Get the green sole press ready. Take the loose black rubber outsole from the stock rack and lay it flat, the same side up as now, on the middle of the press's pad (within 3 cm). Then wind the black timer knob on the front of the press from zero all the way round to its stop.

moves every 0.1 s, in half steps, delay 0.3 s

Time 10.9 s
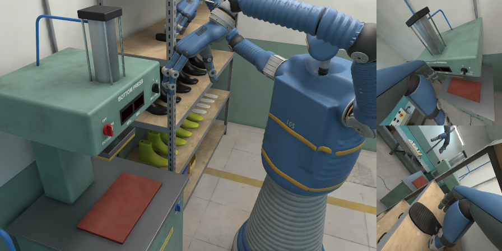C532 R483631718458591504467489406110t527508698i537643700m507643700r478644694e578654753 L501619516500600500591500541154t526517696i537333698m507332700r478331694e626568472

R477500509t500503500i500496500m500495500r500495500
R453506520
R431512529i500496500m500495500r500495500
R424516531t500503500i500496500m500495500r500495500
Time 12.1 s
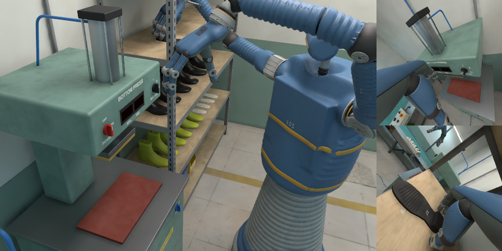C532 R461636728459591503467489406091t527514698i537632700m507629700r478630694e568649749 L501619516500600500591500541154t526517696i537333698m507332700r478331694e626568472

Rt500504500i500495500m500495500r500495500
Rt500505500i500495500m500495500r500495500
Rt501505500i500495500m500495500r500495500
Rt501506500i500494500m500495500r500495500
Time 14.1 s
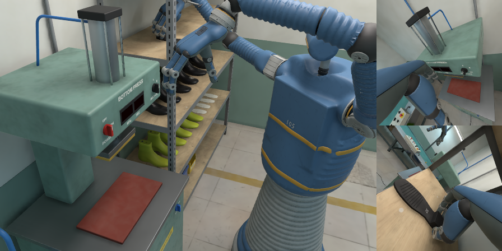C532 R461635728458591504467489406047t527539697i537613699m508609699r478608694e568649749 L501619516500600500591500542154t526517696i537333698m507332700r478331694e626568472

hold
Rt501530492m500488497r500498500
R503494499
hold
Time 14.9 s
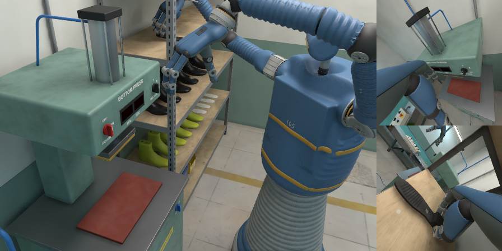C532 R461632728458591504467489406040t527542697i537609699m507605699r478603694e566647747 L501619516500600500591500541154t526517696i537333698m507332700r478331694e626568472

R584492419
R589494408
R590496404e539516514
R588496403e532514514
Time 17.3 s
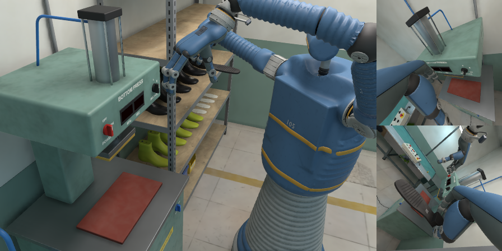C532 R513633617459591508461490408040t526542697i537609699m507605699r478603694e544632729 L501619516500600500591500542154t526517696i537333698m507332700r478331694e626568472

R488548380496518502500e438476390
R485560385498520503500e444482389
R483568391498522503500e448492387
R482576397498522503500e452502387
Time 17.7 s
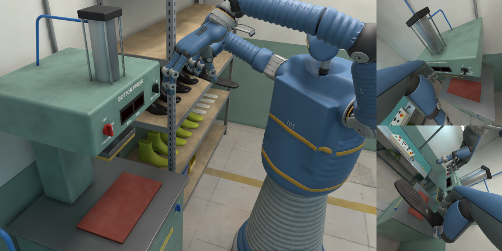C532 R511639592461591513449490415040t526542697i537609699m507605699r478603694e530622709 L501619516500600500591500542154t526517696i537333698m507332700r478331694e626568473

R478580402496522502500e457510390
R477588408496524502500e467502397
R475592414496524502500e478494402
R474596420498526503500e481498401
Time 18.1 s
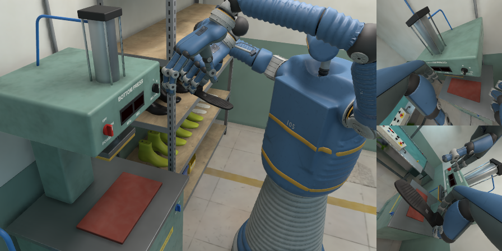C532 R507652572463591520436491423040t526542697i537609699m507605699r478603694e520618687 L501619516500600500591500542154t526517696i537333698m507332700r478331694e626568473

R473598425498526503500e487492403
R472602429496526502500
R472604434496526502500e491506405
R469606439496526502500e493514402
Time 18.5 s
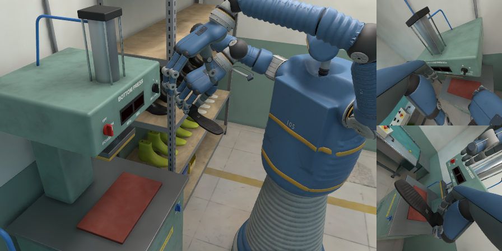C532 R502668559466591525426490434040t526542697i537609699m507605699r478603694e515617667 L501619516500600500591500542154t526517696i537333698m507332700r478331694e626568473

R465606441498526503500e493528402
R458606444498526503500e491548405
R454606446496524502500e490564410
R447604450496524502500e492570418
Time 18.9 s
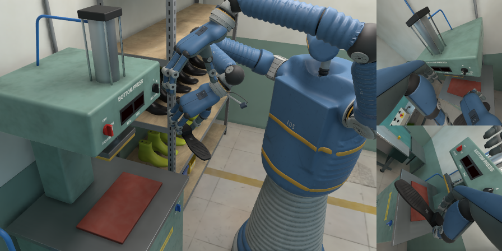C532 R496690545472591532414490451040t526542697i537609699m507605699r478603694e514616648 L501619516500600500591500542154t526517696i537333698m507332700r478331694e626567473

R442602454496524502500e495574420
R433600460497524505500e498576427
R425596465497524505500e502574432
R416590471497524505500e505574438
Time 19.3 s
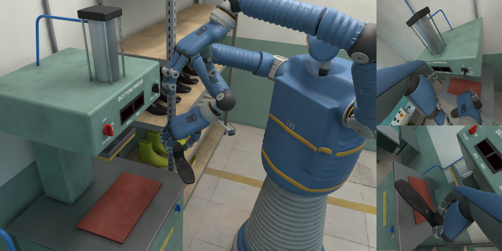C532 R489708537477590536407491464040t526542697i537609699m507605699r478603694e513625630 L501619516500600500591500542154t526517696i537333698m507332700r478331694e626567473

R410586477495522504500e506578444
R403578484494522506500e509572446
R397572489494520506500e511574450
R390564497496518507500e516568451
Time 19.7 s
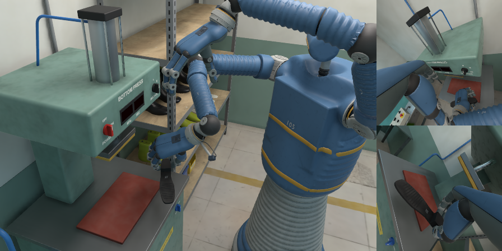C532 R473728529485590541402492483040t526542697i537609699m507605699r478603694e514638616 L501619516500600500591500542154t526517696i537333698m507332700r478331694e626567473

R385556503496516507500t500529492m501487495e520570448 Le484508502
R384546509494516508500e524564446
R389538513494514508500e529564445
R402528514496510509500
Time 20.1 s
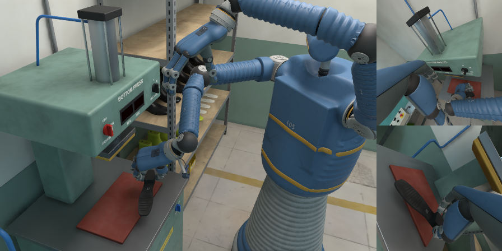C532 R455743527492590543400492497040t526542697i537609699m507605699r478603694e516650605 L501619516500600500591500542154t526517696i537333698m507332700r478331694e626567473

R421520515496506509500
R452520511
R478524507
R497526505
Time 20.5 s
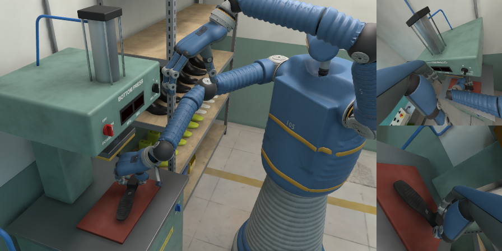C532 R435751529497590543401493508039t525541697i537608699m507605699r478603694e522661594 L501619516500600500591500542154t526517696i537333698m507332700r478331694e626567473

R501522506
R502516504
R502510504
R503504502499500502500
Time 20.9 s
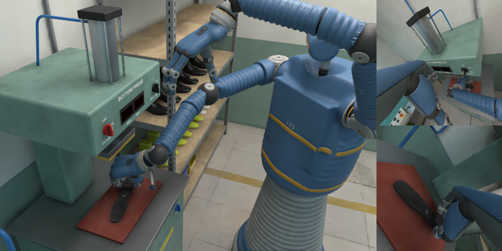C532 R431756529495590542401490508039t525541697i537608699m507605699r478603694e524665590 L501619516500600500591500541154t526517696i537333698m507332700r478331694e626567473

hold
hold
Rt502529492
hold
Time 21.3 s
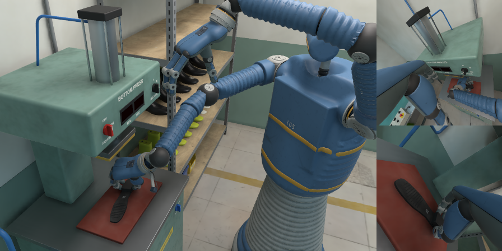C532 R430758529493591542401489508039t525541697i537608699m507605699r478603694e524667591 L501619516500600500591500541154t526517696i537333698m507332700r478331694e626567473

R504498505t502522495i500489498m500490497 L502498504499500502500t500496501i500504501m500504500r500504500
Rt500507498i500496499m500497499 L500502507499502509500t500489502i500512501m500512500r500512500
R504496505t500499500i500501500m500501500r500501500 L497506512499506516500i500513501m500512500r500512500
Rt500499500i500502500m500502500r500503500 L496510514500510526500t500487500i500511500m500512500r500512500
R507490504t500498500i500503500m500503500r500504500 L497512515501512532500t500490500i500511500m500512500r500512500
R511476502t500498500i500504500m500504500r500505500 L500512514500514536500t500490500i500511500m500512500r500512500
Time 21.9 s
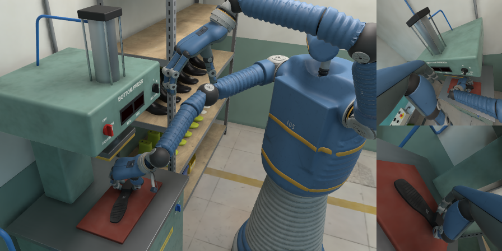C532 R430758529493591541401488508041t525540697i537608699m507605699r478603694e524667591 L501620516499600500591501541148t527512698i537339700m507338700r478337694e627567473

R516462501t500489500i500514500m500513499r500515500 L499512516499516538500t500489500i500511500m500512500r500512500
R536448500t501483500i500520501m500519500r500516500e492482504 L501512517501516539500t500489500i500511500m500512500r500512500
R560446499t501487500i500515500m500515500r500516500e486474524 L501512517501516539500t500490500i500511500m500512500r500512500
R580456498497498501500t501495500i500503500m500506500e480472537 L501514513501514534500t500491500i500511500m500511500r500511500
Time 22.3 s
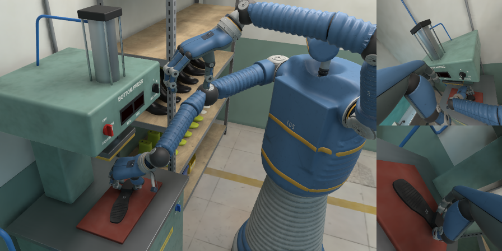C532 R431757529493591542401488508049t525536697i537613699m507609700r478608694e524666591 L498622518480598499592519535117t527498698i537356700m507354699r478354694e634566466

R588472498492494502500i500496500m500501500e476474544 L499512512500512529500t500491500i500504500m500505500r500505500
R592484498489492502500e476478547 L499512509500512526500t500502500m500501500r500503500
R597492499485490505500e478484548 L498514511500512526500t500492499i500506499m500504499
R601494500481488507500e483466544 L498514511500512529500t500497500i500502500m500502500
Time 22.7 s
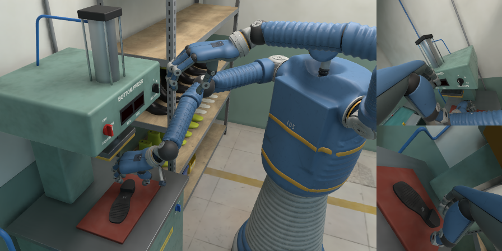C532 R440748529490591540401486507082t526522698i537631699m507627699r478627694e519658599 L496624521456590502587542525089t527485698i537370700m507369700r478369694e642568458

R609496502478486507500 L498512511501512532500t500495500
R615496507477484509500 L498516511501514532500
R623496514475484510500 L495516511500516533500
R625494518473482511500e487502549 L492518512500516536500
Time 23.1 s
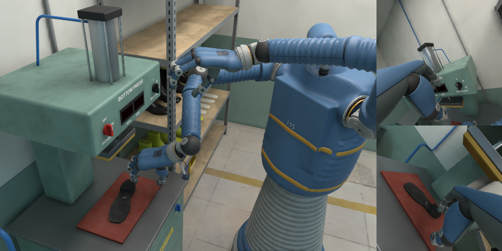C532 R457746527480594529402479501079t526522698i537627699m507627699r478628694e513651612 L495626523440580505579559519077t527477698i537375699m507374699r478372694e642573451

R624488519473482511500e490502541 L490520512499516538500
R620484524476484511500e500470514 L490520512501516539500
R606482524483488508500e511438483 L487522513501516539500
R589482525489492505500e515432474 L485522512501516539500
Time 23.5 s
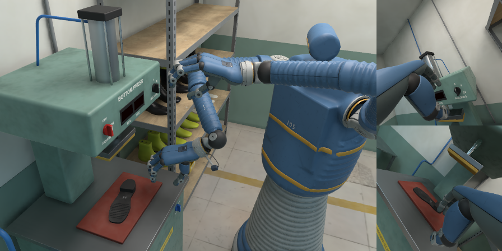C532 R478745527468594508405468493079t526522698i537627699m507627699r478628694e511646622 L493628525424564511565575511078t527477698i537373700m507373700r478372694e637586440

R560486518494496501500e513450477 L483522515501516539500
R531494511 L478526515501516539500
L471528519501516539500
L463532523501514539500
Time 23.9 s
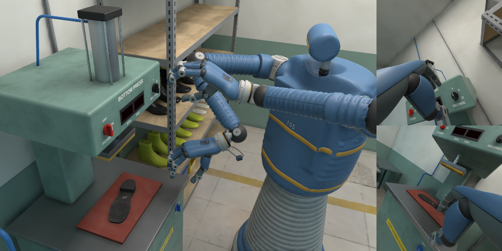C532 R497742531459591490410458489079t526522698i537627699m507627699r478628694e511638623 L491630528412543519545589505078t527477698i537373700m507373700r478372694e628606431

L461530527501514539500
L460528528500512536500
L463522523500510529500
L467518521500508519500
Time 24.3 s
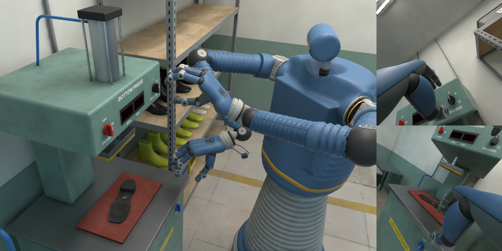C532 R501741532460591489410459489079t526522698i537627699m507627699r478628694e513635621 L486634531406521528522598501078t527477698i537373700m507373700r478372694e619625428

L478510515499504512500
L490502508
hold
hold
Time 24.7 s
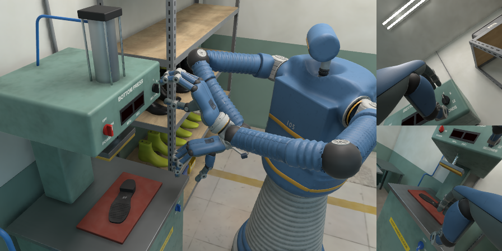C532 R501741532460591490409459489079t526522698i537627699m507627699r478628694e513635621 L479638536406502535502600500078t527477698i537373700m507373700r478372694e608639432

hold
hold
hold
hold
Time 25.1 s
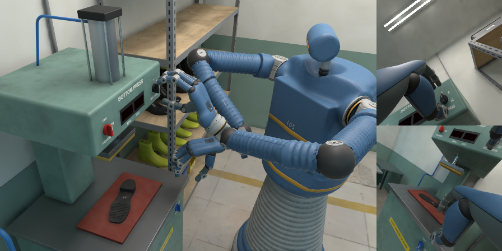C532 R501741532460591490409459489079t526522698i537627699m507627699r478628694e513635621 L477638537406500535500600500078t527477698i537373700m507373700r478372694e606640434

R499498504 L503494502
hold
hold
hold
L499498504i500501500m500501500r500501500
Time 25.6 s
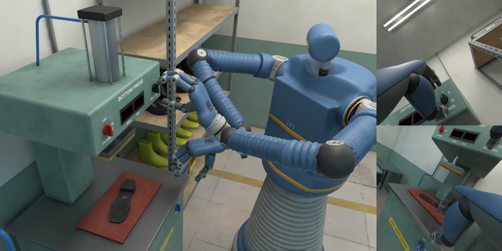C532 R501741532460591490409459489079t526522698i537627699m507627699r478628694e513635621 L477638537406500535500600500078t527477698i537373700m507373700r478372694e606640433

L485496509t500492500i500509500m500509500r500509500
L470496516t500489500i500512500m500512500r500512500
L467496517t500489500i500513500m500512500r500512500
L477496513t499490500i500513500m500512500r500512500
R503498502 L490496508t499490500i500513500m500512500r500512500
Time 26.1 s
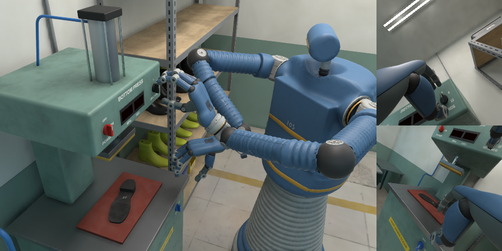C532 R501741532460591490409459489079t526522698i537627699m507627699r478628694e512635621 L477638538406500535500600500073t527475698i537376700m507376700r478375694e606640434

Lt500490500i500507500m500512500r500512500
L503496502t500489500i500507500m500505500r500505500
L503496502499500502500t500500499i500502500m499500500r500505500
L502496501486500507500t501489497i500508498m500502499r500505500
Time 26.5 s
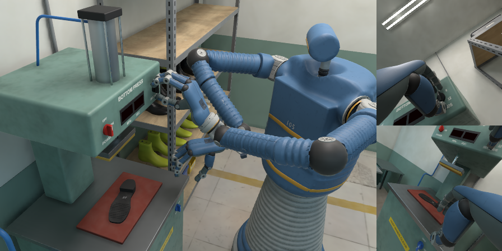C532 R501742532460591490409459489079t526522698i537627699m507627699r478628694e513635621 L471638540406500535500600500042t526461698i537394700m507393700r478391694e602640437

L502496501471500512500t502478493i500513495m500505497
L502496501453500517500t502479495i500510497
L504494501444500520500t501480495i500506498m500506498e517452497
L504492501434500524500t500478494i500505499m501508498
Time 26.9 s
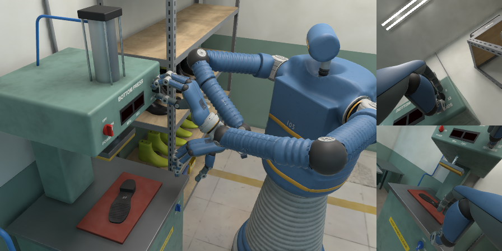C532 R501742532460591490409459489079t526522698i537627699m507627699r478628694e512635621 L471638540406500535500600499034t526457698i537398700m507397700r478399694e602639438

L504492501430500526500t499477493m501508497
L503492502425500527500t498476493i499507498m501510497r500503500
L505492503419500528500t498479494i499506499
L505492503415500530500t497481495i499505499m501509498
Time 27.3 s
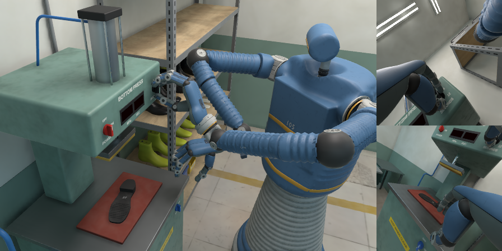C532 R501742532460591490409459489079t526522698i537627699m507627699r478628694e512635621 L471639540406500535486592464024t529452697i537406698m506398699r478402694e605631437

L503492502412498531500t497482495i500503499m501508497e518398541
L503492502412498531500t497485496i500501500m501506498e519396551
L502492504412498528500t496488497i500499500m501505498e519392563
L504492505415498528500t496490497i500499500
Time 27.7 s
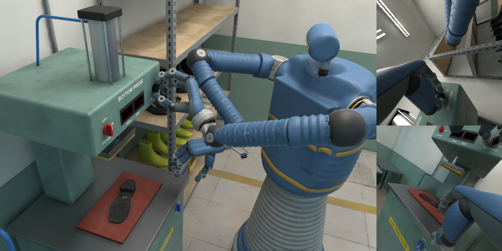C532 R501742532460591490409459489079t526522698i537627699m507627699r478628694e512635621 L471639539406499535472565429024t529453697i537407698m506399699r478405694e610614440

L504494505415498528500t498491498i500500499m501504499
L504494505419498528500t498492498
L504494505423498526500
L504494505430498523500t498491497
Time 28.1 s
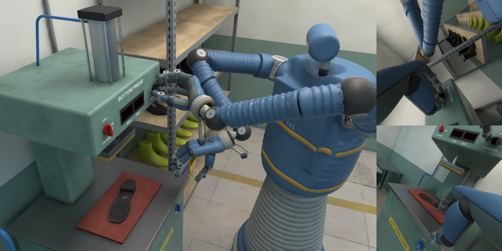C532 R501742532460591490409459489079t526522698i537627699m507627699r478628694e513635621 L470639539407499536464510407024t529453698i537407698m507399700r478405694e615594449

L504496505436496520500t498490497i499501500
L504496505446496517500t498489497i499502500m500505498
L504496505455498514500t499487497i499504499m500506498
L504498505473498508500
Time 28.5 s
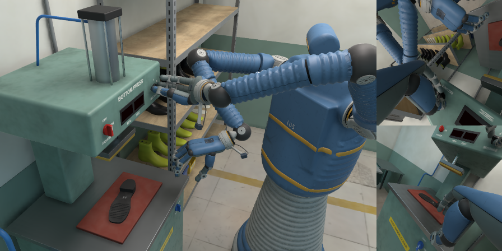C532 R501742532460591490409459489079t526522698i537627699m507627699r478628694e513635621 L470638538407499536468456416025t529453698i537406698m507398700r478405694e621576464

Lt497487497i500506499m501506498r500501500
Lt494489497
hold
Lt493491498i500504499m501505498
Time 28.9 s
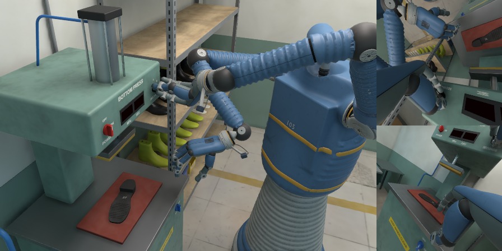C532 R501742532460591490409459489079t526522698i537627699m507627699r478628694e513635621 L470638538407499536476427436024t532452697i537405698m506399700r478405694e625567476

Lt495494499i500502499m501503499
L503500502t499498500i500501500m500501500
L506500502t500500499i500499500m500499500r500499500
L509500501t500501499i500497500m500498500r500497500
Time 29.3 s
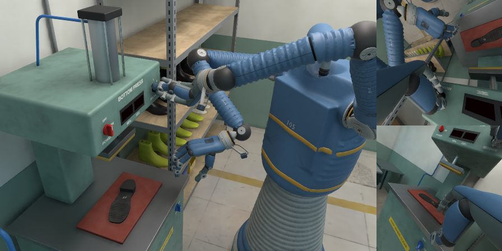C532 R501742532460591490409459489079t526522698i537627699m507627699r478628694e512635621 L471638538406500535477426437024t532453698i537406699m506399700r478406694e625566476

L511500498t500502500i500496500m500496500r500496500
L520498494t500503500i500495500m500496500r500495500e501506488
L533496490t497512500i500484501m500488500r500487500e509502482
L552496484t495517500i500480501m501486500r500478500e525498473
L566496476t496511500m501489499r500482500e538494468
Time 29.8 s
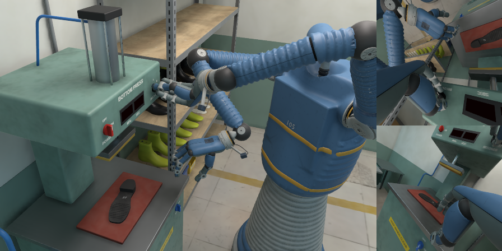C532 R501742532460591490409459489079t526522698i537627699m507627699r478628694e512635621 L472638538406500535477426437031t532456698i537402699m506396700r478403694e625566476

L576498471t497503500e548494464
L579496471e552494465
L573498474e548496471
L562498479e539496480
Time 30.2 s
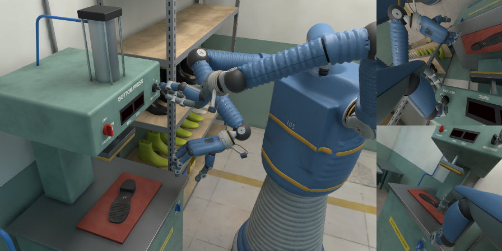C532 R501742532460591490409459489079t526522698i537627699m507627699r478628694e512635621 L481638535406499535477426437063t528471698i537382700m507382700r478381694e632565471

L543498485e524498489
L529498493e511498495
Le497500501
L506498502
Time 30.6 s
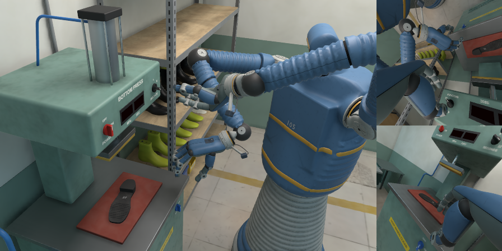C532 R501742532460591490409459489079t526522698i537627699m507627699r478628694e512635621 L494638530406499535477426437062t527469698i537382700m507381699r478380694e644564464

hold
hold
hold
hold
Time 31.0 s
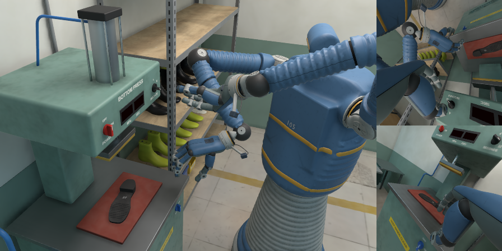C532 R501742532460591490409459489079t526522698i537627699m507627699r478628694e512635621 L496638529406500535477426437062t527469698i537382700m507381699r478380694e647563463

hold
hold
hold
hold
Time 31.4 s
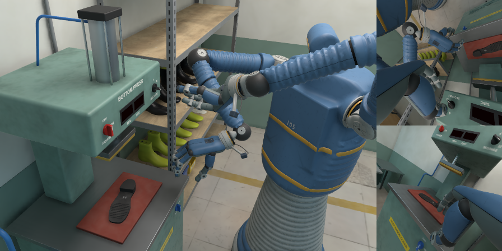C532 R501742532460591490409459489079t526522698i537627699m507627699r478628694e512635621 L496638529406500535477426437062t527469698i537382700m507381699r478380694e647563463

hold
hold
hold
hold
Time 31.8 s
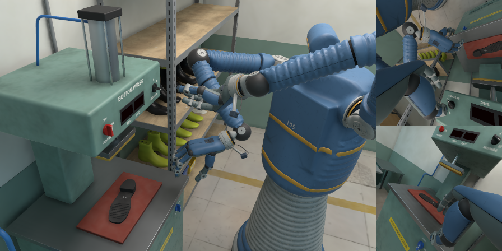C532 R501742532460591490409459489079t526522698i537627699m507627699r478628694e512635621 L496638529406500535477426437062t527469698i537382700m507381699r478380694e647563463

done
